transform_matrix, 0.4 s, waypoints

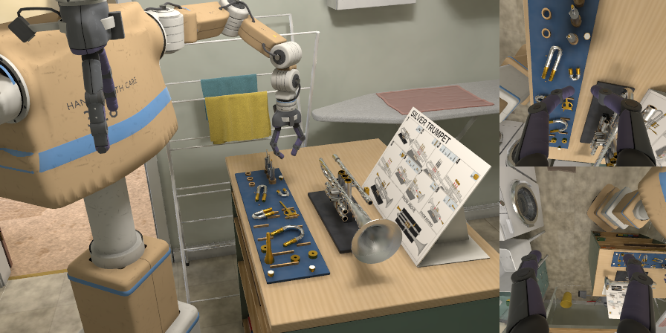R 296 -258 569, 0 0 -100, -57 82 0, 126, tips 0 -74 146, 0 74 147. L 226 562 146, 0 0 -100, 67 74 0, 25, tips 0 21 145, 0 -21 146. Base. Camera 728 -716 784, -40 80 -44, 91 42 -6
right matrix: -0.824 -0.567 -0.001 0.296 -0.567 0.824 0.003 -0.258 -0.001 0.003 -1.000 0.569; gripper: 0.126; thumb: 0.000 -0.074 0.146; index: 0.000 0.074 0.147
left matrix: -0.738 0.675 0.000 0.226 0.675 0.738 0.002 0.562 0.001 0.002 -1.000 0.146; gripper: 0.025; thumb: 0.000 0.021 0.145; index: 0.000 -0.021 0.146
base: 0.000 0.000 0.000

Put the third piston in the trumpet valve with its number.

right matrix: -0.824 -0.567 0.000 0.296 -0.567 0.824 0.004 -0.258 -0.002 0.003 -1.000 0.569
left matrix: -0.559 0.829 0.001 0.152 0.829 0.559 0.006 0.602 0.005 0.004 -1.000 0.103; thumb: 0.000 0.020 0.145
